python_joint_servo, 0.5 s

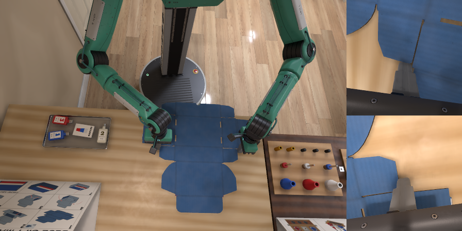R joints 39 29 -52 88 33 -83 51, 649 -198 874, 28 -5 -96, -15 -99 1, 0. L joints 52 28 -67 75 48 -71 -55, 707 180 874, 27 -3 -96, -95 15 -27, 0. Torso joints 780. Base. Camera 821 -218 1791, -32 11 -94, 13 99 7
right.servo_j([0.675, 0.502, -0.912, 1.534, 0.581, -1.454, 0.897])
right.gripper.move(0.000)
left.servo_j([0.913, 0.483, -1.172, 1.305, 0.835, -1.247, -0.954])
left.gripper.move(0.000)
torso.move(0.780)
base.move(0.000, 0.000, 0.000)

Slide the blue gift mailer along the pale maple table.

right.servo_j([0.562, 0.636, -0.887, 1.728, 0.593, -1.462, 0.941])
left.servo_j([0.863, 0.510, -1.213, 1.502, 0.779, -1.299, -0.796])
